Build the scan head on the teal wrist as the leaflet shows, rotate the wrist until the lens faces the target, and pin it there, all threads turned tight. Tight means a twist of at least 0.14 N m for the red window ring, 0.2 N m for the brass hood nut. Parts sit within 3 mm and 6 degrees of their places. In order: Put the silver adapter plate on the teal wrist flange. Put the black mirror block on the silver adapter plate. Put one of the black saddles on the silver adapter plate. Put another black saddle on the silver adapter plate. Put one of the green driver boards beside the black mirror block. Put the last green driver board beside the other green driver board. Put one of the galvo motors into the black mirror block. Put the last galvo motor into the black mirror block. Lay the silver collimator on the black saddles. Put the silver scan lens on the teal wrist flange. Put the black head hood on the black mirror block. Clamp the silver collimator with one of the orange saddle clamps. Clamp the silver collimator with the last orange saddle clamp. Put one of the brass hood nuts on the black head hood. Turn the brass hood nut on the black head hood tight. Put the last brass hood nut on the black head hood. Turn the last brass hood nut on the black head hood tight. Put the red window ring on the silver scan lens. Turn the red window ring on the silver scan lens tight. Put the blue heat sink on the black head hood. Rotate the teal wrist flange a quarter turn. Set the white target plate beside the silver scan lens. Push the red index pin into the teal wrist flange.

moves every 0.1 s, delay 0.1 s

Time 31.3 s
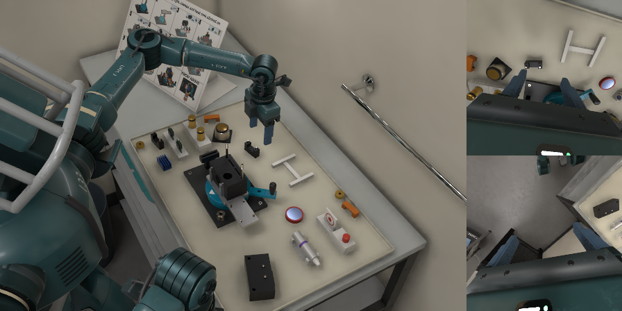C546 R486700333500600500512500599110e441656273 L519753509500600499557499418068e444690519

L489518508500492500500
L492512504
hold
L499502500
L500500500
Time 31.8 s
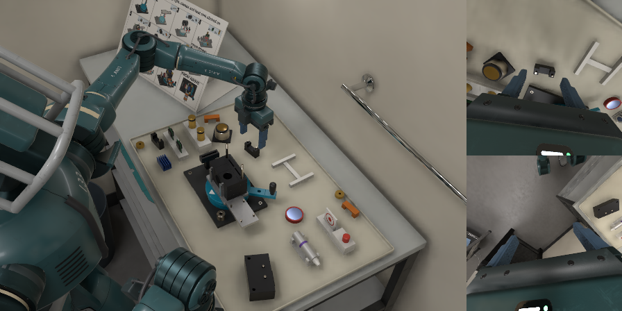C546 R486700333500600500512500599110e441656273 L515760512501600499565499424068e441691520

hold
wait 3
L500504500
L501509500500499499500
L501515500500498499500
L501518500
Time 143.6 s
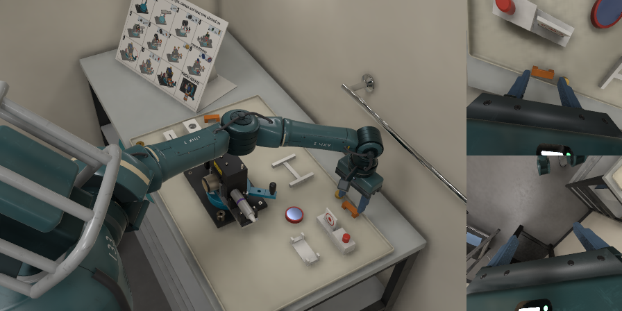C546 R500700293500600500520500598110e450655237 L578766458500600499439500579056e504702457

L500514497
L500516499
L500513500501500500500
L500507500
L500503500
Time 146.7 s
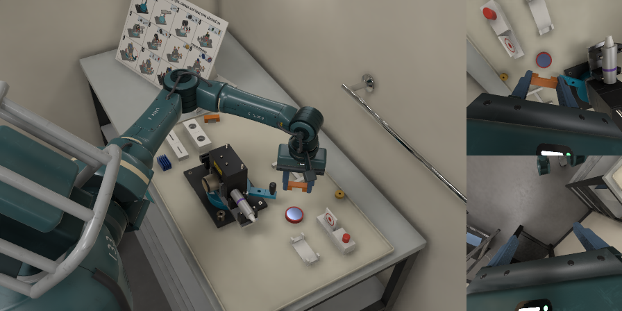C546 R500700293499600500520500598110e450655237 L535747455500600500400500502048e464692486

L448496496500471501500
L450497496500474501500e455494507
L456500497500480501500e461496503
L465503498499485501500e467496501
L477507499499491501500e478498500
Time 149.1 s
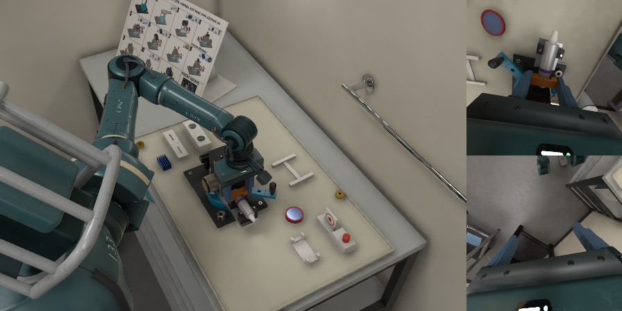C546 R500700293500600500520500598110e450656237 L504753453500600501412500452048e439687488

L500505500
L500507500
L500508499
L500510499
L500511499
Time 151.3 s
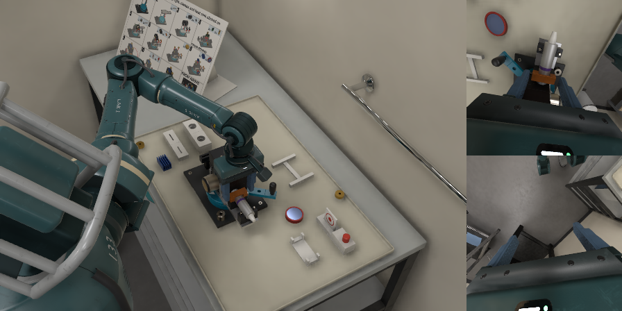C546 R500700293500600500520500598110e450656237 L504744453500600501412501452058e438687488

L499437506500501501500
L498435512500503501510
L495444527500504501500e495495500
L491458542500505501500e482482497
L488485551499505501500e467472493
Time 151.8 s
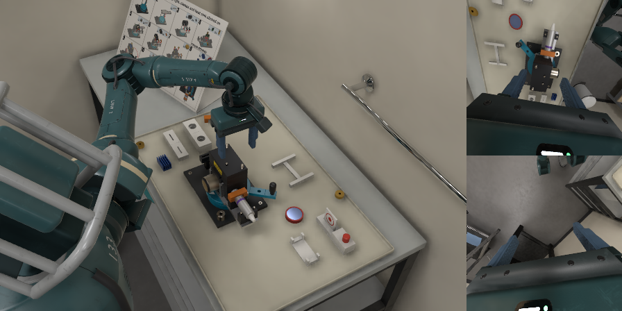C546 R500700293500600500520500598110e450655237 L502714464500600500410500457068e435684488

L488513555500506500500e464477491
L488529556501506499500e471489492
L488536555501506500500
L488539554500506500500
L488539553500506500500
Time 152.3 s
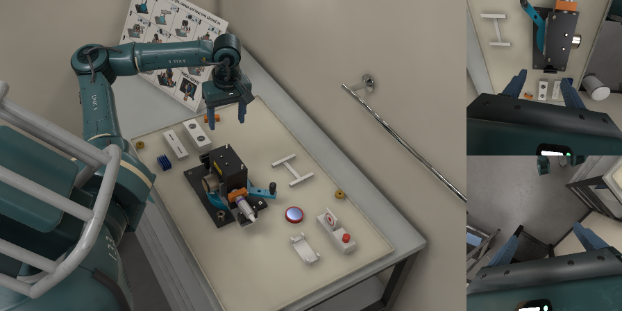C546 R500700293500600500520500598110e450655237 L495728494499600499405499468068e422678484

L488539553501506500500
L488539554501506500500
L488539553501506500500e508512504
L488539553501506500500
L488538552501505500500
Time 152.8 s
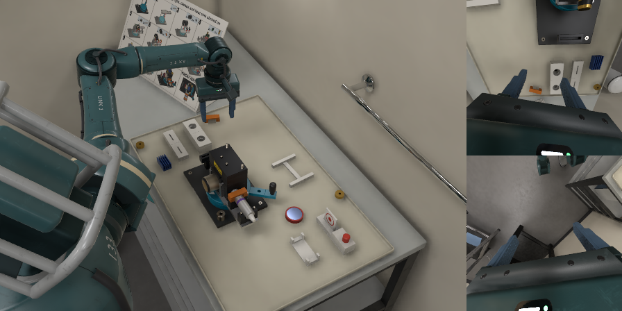C546 R500700293500600500520500598110e449655237 L489747520499600500403499477068e423681485

L489537550501505500500
L491532543501504500500
L493526535501503500500
L495518525
L497511516501501500500
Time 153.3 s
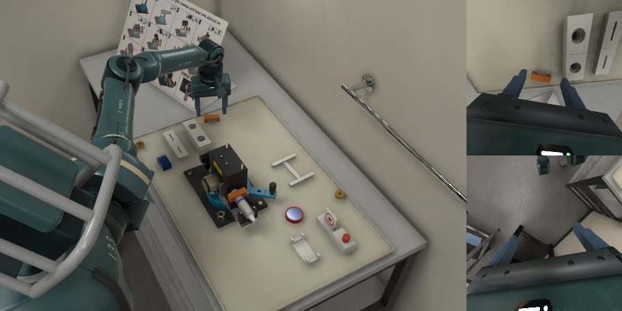C546 R500700293500600500520500598110e450655237 L484764544500600500401500484068e438689488

L499506507
L500502502
hold
hold
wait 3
L501503500
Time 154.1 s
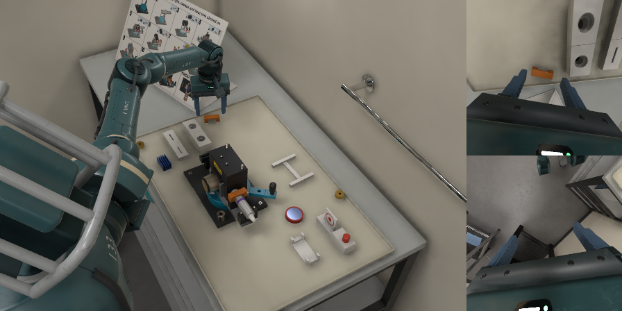C546 R500700293500600500520500598110e450655237 L484765546499600500401500485068e440689488

L502507501500500499500
L502512501
L501515500
L501514500
L500511501e503506501
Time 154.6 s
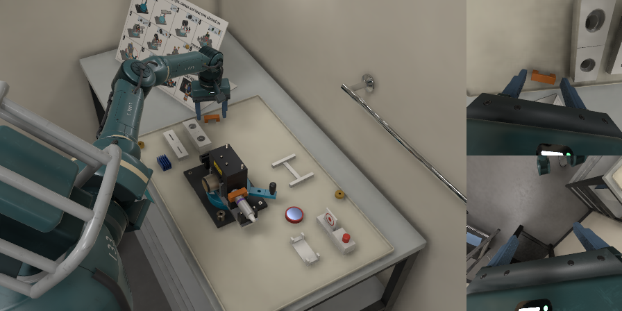C546 R500700293500600500520500598110e450655237 L484772546500600500401500485068e443691488

L500507500
L500504500
L500502500499501500460
L500501500499501500460
L500500500500500500460
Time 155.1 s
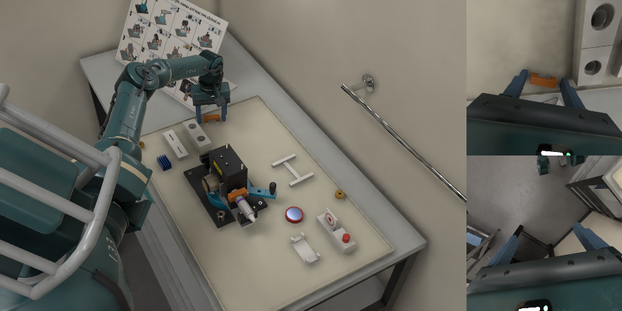C546 R500700293500600500520500598110e449656237 L485774546500600500401500486056e444693488

L500500500500499500460
L500500500500500500460
L500500500500500500490
L500500500500500500490
L500500500500500500490
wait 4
L500495499
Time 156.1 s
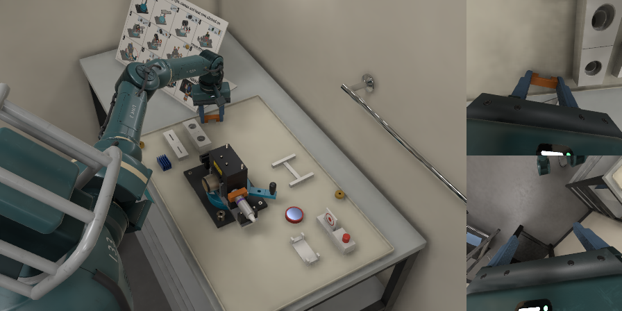C546 R500700293500600500520500598110e449656237 L485774546500600500401500485048e444693488

L500489499
L501484495
L505483488
L510482474500499500500
L516481460500498500500e476488498
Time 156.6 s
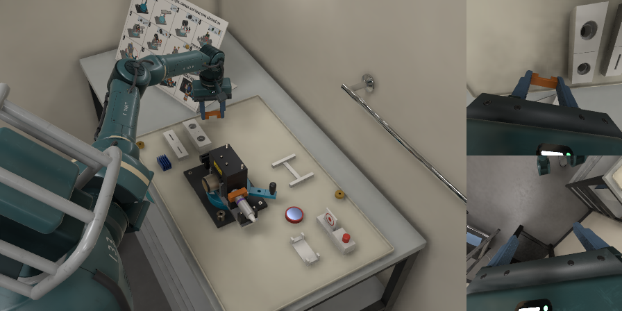C546 R500700293500600500520500598110e450656237 L487766540500600500401500485048e437688488

L519482452500497500500e478490497
L520485450e486492498
L519488453499498500500e491494498
L516490459499498500500e496496499
L512493471
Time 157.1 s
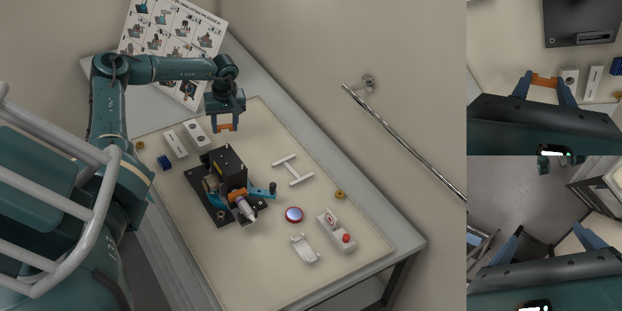C546 R500700293499600500520500598110e450656237 L497757515500600501402500481048e429684487

L507496482
L503498492
hold
L500500500
hold
B500500501
B498498511
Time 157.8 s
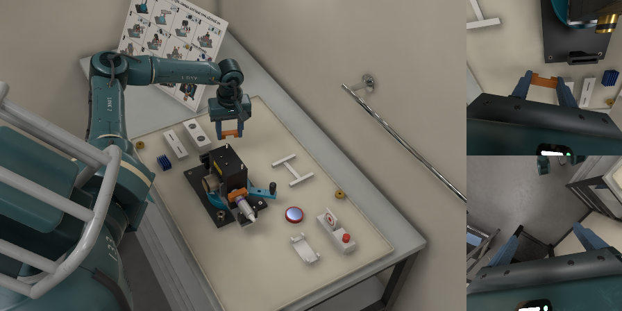C546 R500700293500600500520500598110e450656237 L499756510500600500402500480048e429684487

B494494528
L499500500 B490490545
B489489552
B490490549
B492492537
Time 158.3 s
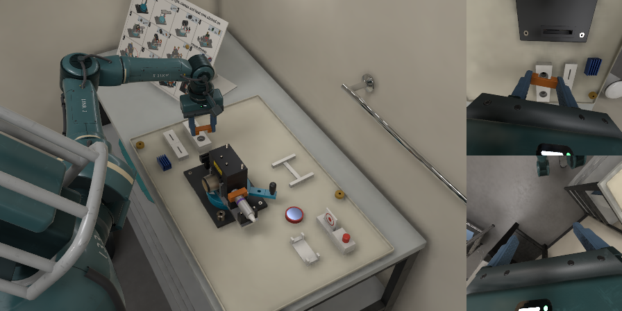C546 R503700301500600500506500600110e462656240 L472756517501600500406501467048e404684483

B496496518
hold
hold
hold
hold
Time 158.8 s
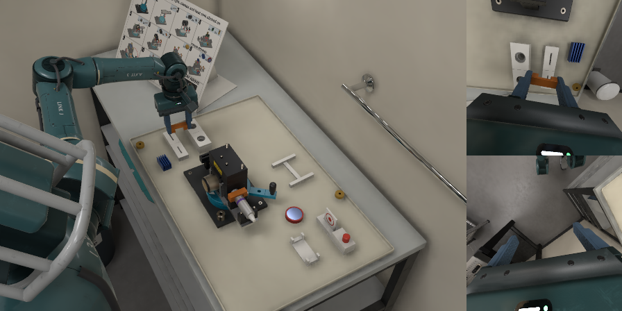C546 R504700304499600500501500600110e465656240 L463756518500600500407500463048e399684482

hold
hold
L501492500
L502481498
L506467491
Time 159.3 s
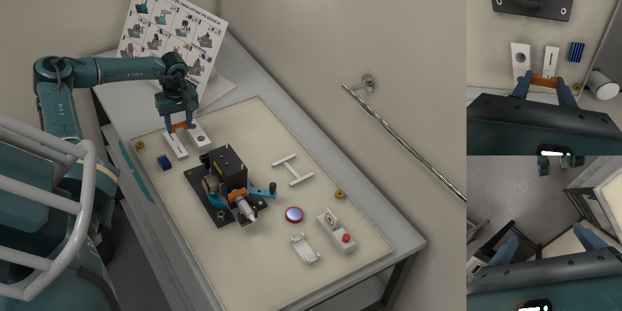C546 R504700304500600500501500600110e465656240 L463755518500600500407500463048e399684482

L511457482500499500500
L520457468500498500500e503499501
L528465457
L533477449500498501500
L535486445499497501500
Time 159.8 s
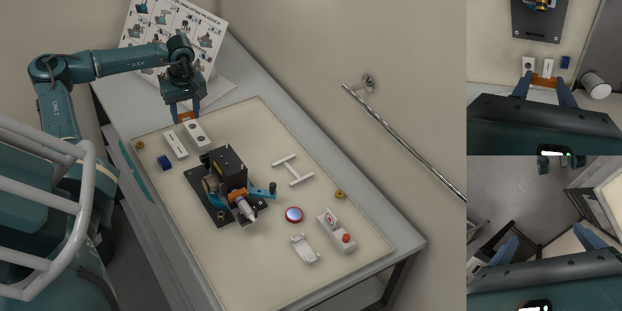C546 R504700304500600500501500600110e465656240 L473733502500600501408501460048e401682483

L536492444499497500500
L536494443
L536495443500498500500
L537496444500497500500
L536500444499497500500
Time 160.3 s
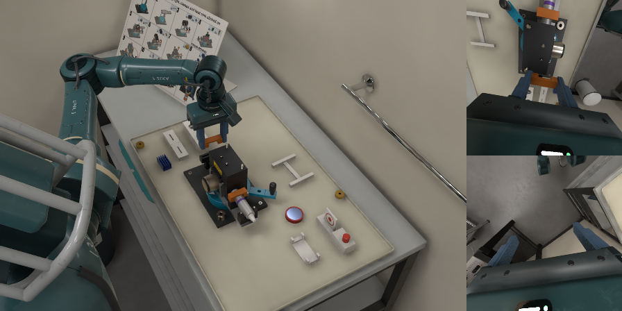C546 R504700304500600500501500600110e465656240 L492729471500600501410500456048e423688487

L535506445499497500500
L532518450
L527530457500498499500e542515491
L518536472e523510494
L509535486
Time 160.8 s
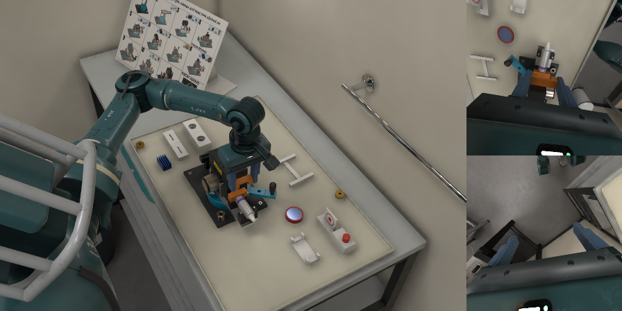C546 R504700304500600500501500600110e465656240 L508736446499600501412499452048e446696485

L503528495
L500517499
L500507500
hold
hold
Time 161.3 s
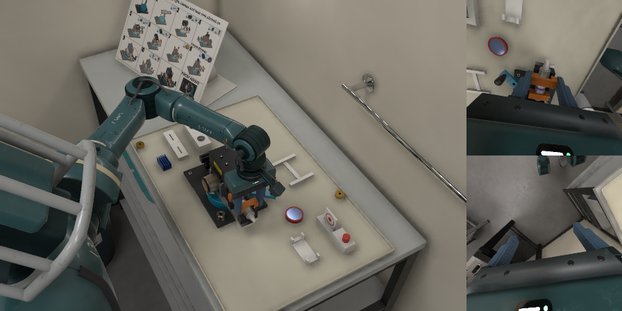C546 R504700304500600500501500600110e465656240 L511749442500600500412500452048e449699484

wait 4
L499501500
L499503500
L499505500
L499505500
L500505500
L500505500
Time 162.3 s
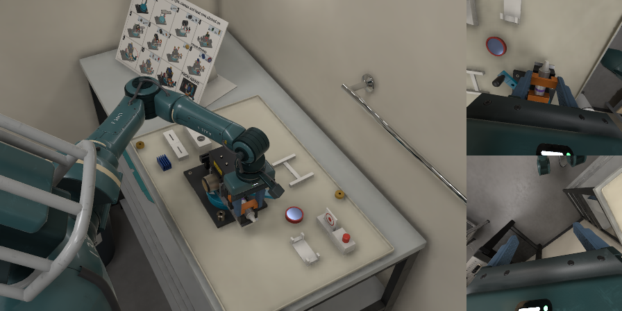C546 R504700304500600500501500600110e465656240 L510751442500600500412500452048e448699484

L500504500
L500504499
L500505499
L500505500
L499505500
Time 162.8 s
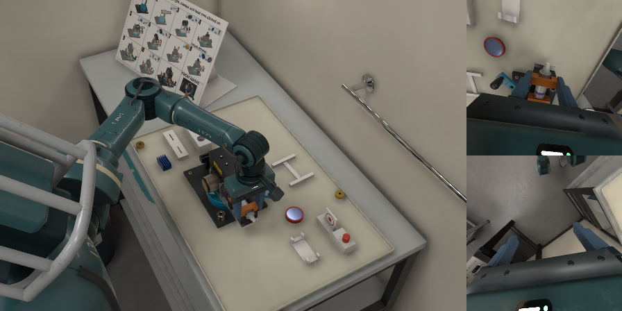C546 R504700304500600500501500600110e465656240 L510753442500600501412500452048e448699484

L500507500
L500509500
L499511500
L499511500
L499513500
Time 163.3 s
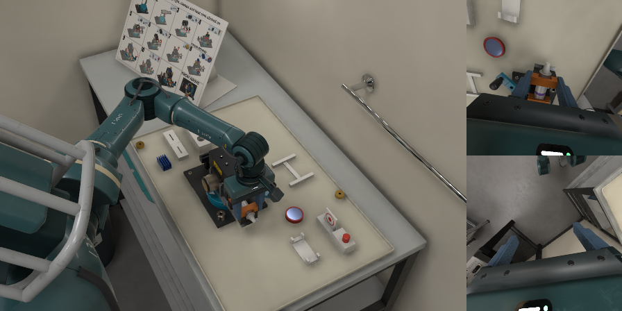C546 R504700304500600500501500600110e465656240 L510753442501600501412501452048e448700484

L499514500
L501501501500500500500
L500499500
hold
hold
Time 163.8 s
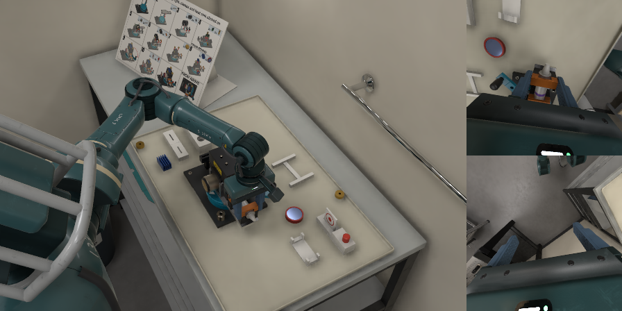C546 R504700304499600500501500600110e465656240 L511753442501600501412501452048e448700484

hold
hold
L500501500500500501510
hold
hold
L500500500
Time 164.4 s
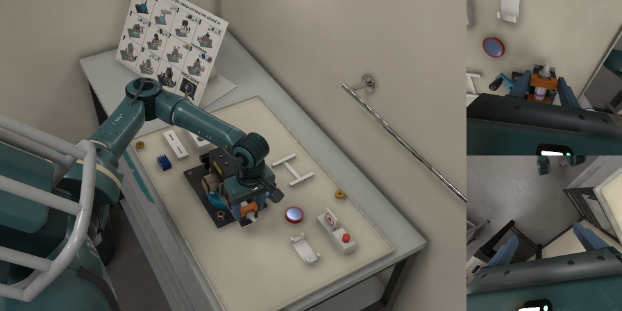C546 R504700304500600500501500600110e465656240 L510754442500600501412500452058e448700484

L499499500
L500498500
L500495500
L500488500
L499478501
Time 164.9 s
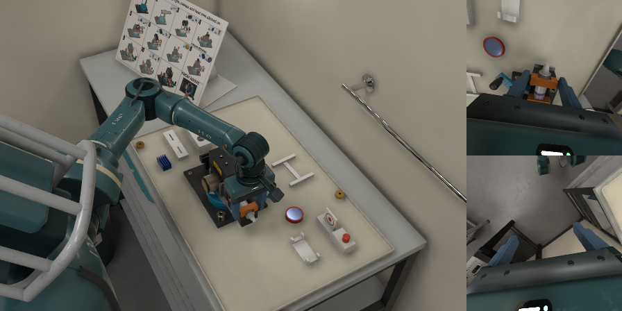C546 R504700304500600500501500600110e465656240 L510752442500600501412500452058e448699484

L495463505500497500500
L489453511500493500500
L477459522500487500500
L466471533500482500487
L459486539500478500500
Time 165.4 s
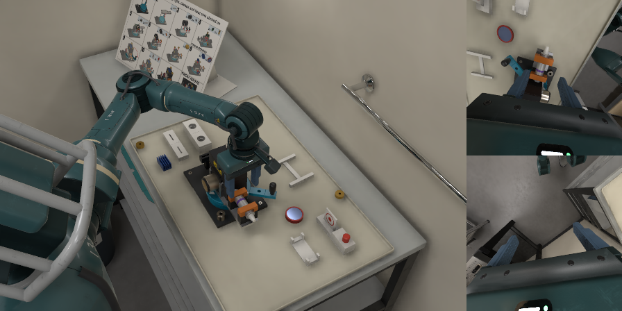C546 R504700304499600500501500600110e465656240 L503732449500600501420501440057e436692487

L457498540500477500500
L458505540500476501500
L459508539500476501500e444482490
L461508538500475500500e448488487
L461508537500475500500
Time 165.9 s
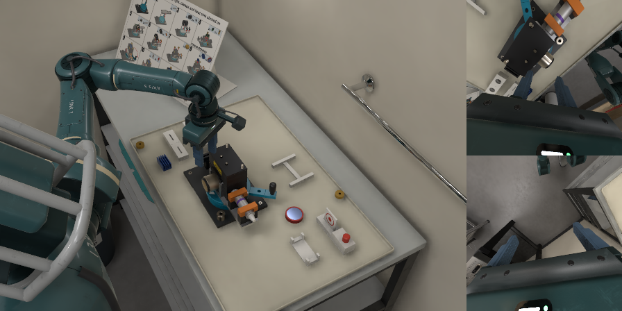C546 R504700304499600500501500600110e465656240 L480733471500600500454500411045e404682483

L461509537501475500500
L461509537501475500500
L461508537500475500500
L461509537500475500500
L461510537501476500500e477499484
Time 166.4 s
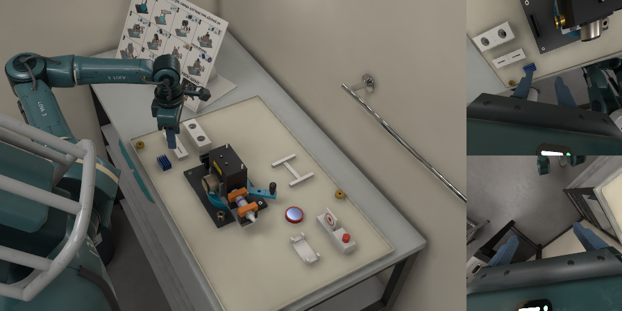C546 R504700304499600500501500600110e465655240 L458738491500600500501500400045e384676473

L460512538501476500500e480502486
L461517537501477500500e487501490
L463524535500479500500e492502494
L469533530500481500500e495509498
L475539523501484500500e499513502
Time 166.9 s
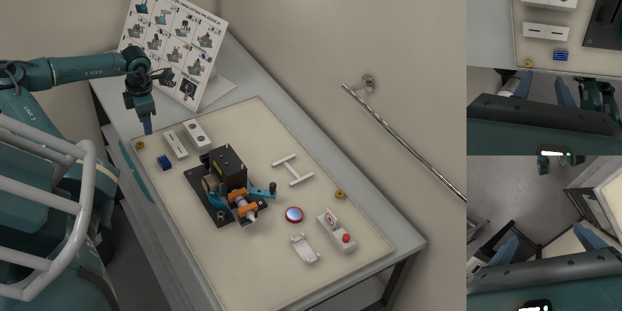C546 R504700304500600500501500600110e465656240 L439746509501600500540500408045e377677469

L484539515501490501500
L492534508501495501500
L497523503501497500500
L499514500
L500506500
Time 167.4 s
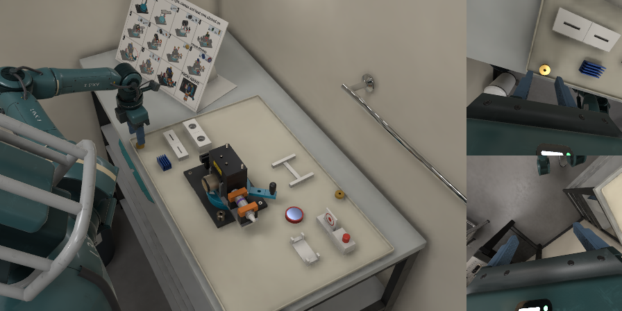C546 R504700304500600500501500600110e465656240 L431765517500600501556500417045e379683471

hold
hold
hold
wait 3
L502504501500501500500
L503509502
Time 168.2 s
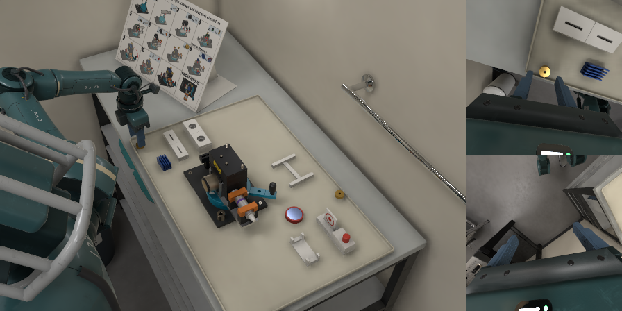C546 R504700304500600500501500600110e465656240 L431766517500600501556501417045e379683471

L502514502499500500500
L501515500
L501511500e503507503
L500507500
hold
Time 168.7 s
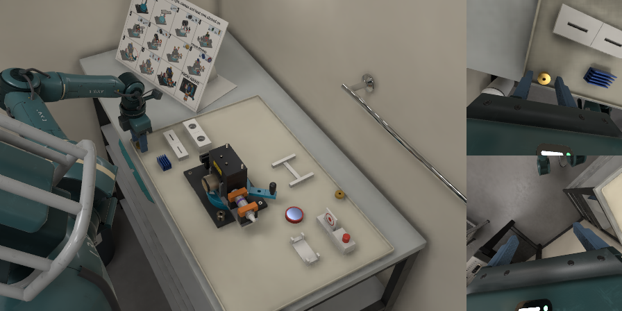C546 R504700304500600500501500600110e465656240 L432773517500600500556500417045e381686473

L500501500
L500500500500500500460
L500500500500500500460
L500500500500500500460
hold
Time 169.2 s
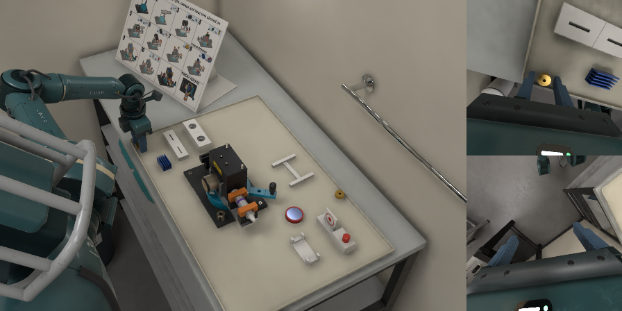C546 R504700304500600500501500600110e465656240 L432774517500600500556500417028e381686473

hold
hold
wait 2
L500494500
L501488499
L507482496500495500500
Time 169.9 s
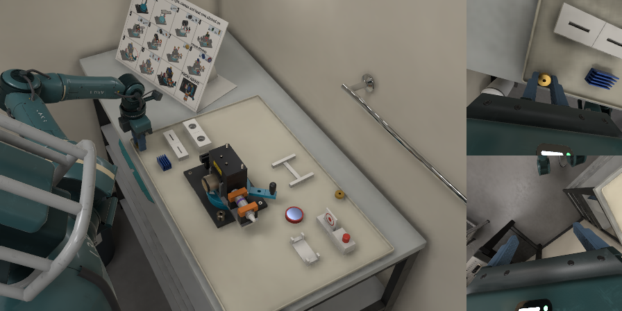C546 R504700304500600500501500600110e465656240 L432772517500600500556500417024e381685472

L515478493500489500500
L524476487500481500500e504494502
L532475482500473500500e507494504
L535476481500468500500e512494507
L535479481500466500500e513496508
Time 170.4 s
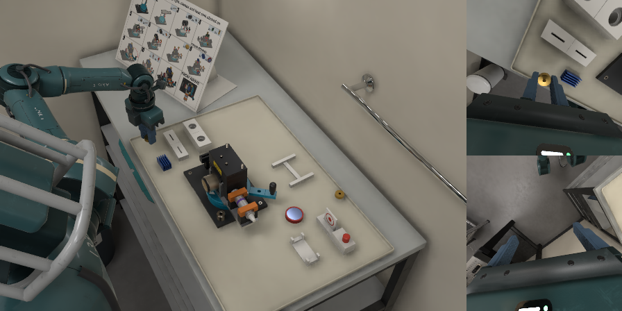C546 R504700304500600500501500600110e465656240 L444759511500600500580500440024e384681474

L534481481500464500500e515498509
L534481482500463500500e518497510
L534481482500463500500e518500510
L534482482500462499500e520501510
L534482482500462499500e521502510
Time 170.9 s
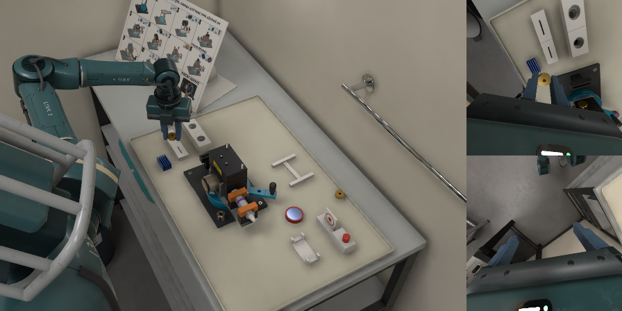C546 R504700304500600500501500600110e465656240 L463748501500600501600500505024e393680479

R500500500 L534482481500462500500e525504511
L535481481500463500500e527506511
L535481481500464500500e531508511
L536481481500465500500
L536482481501468500500
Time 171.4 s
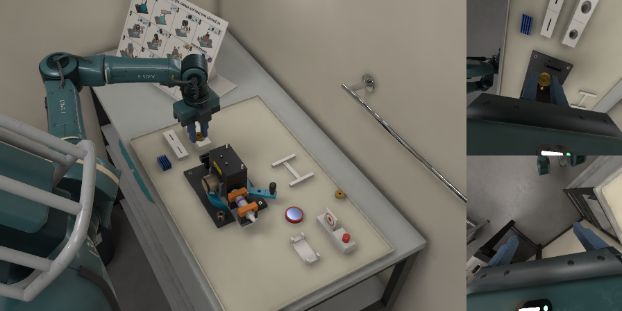C546 R504700304500600500501500600110e465655240 L482737490500600500573500568024e409684485

L532486483500474500500
L526489486500481499500
L518494490500488499500
L512498493500493500500
L506500497
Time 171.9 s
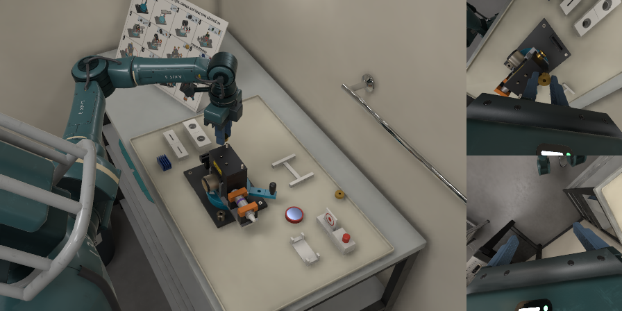C546 R504700304500600500501500600110e465655240 L496731482500600501543499590024e422687487

hold
hold
hold
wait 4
L500502501
L500503501500500499500
